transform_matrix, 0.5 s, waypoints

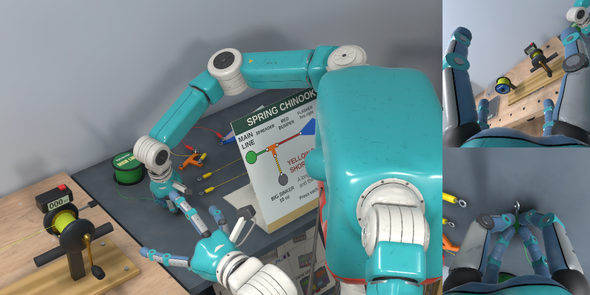R 476 -261 14, -19 -23 -95, 97 7 -21, 10, tips 0 -11 123, 12 0 122, 0 12 122, -11 0 123. L 393 323 431, 66 -75 -7, -74 -67 5, 126, tips 0 73 123, 73 0 123, 0 -73 123, -73 0 123. Base. Camera 278 1261 1258, 4 -82 -57, -100 -3 -3
right matrix: -0.114 0.975 -0.192 0.476 0.970 0.067 -0.235 -0.261 -0.216 -0.213 -0.953 0.014; gripper: 0.010; thumb: 0.000 -0.011 0.123; index: 0.012 0.000 0.122; middle: 0.000 0.012 0.122; ring: -0.011 0.000 0.123
left matrix: 0.081 -0.745 0.663 0.393 -0.022 -0.666 -0.746 0.323 0.996 0.046 -0.071 0.431; gripper: 0.126; thumb: 0.000 0.073 0.123; index: 0.073 0.000 0.123; middle: 0.000 -0.073 0.123; ring: -0.073 0.000 0.123
base: 0.000 0.000 0.000

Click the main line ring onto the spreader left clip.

right matrix: -0.095 0.993 -0.065 0.474 0.992 0.090 -0.085 -0.264 -0.079 -0.072 -0.994 0.015; gripper: 0.000; thumb: 0.000 0.000 0.117; index: -0.003 0.000 0.112; middle: 0.001 -0.004 0.112; ring: 0.004 0.000 0.113
left matrix: 0.082 -0.745 0.663 0.394 -0.023 -0.666 -0.746 0.322 0.996 0.046 -0.071 0.431
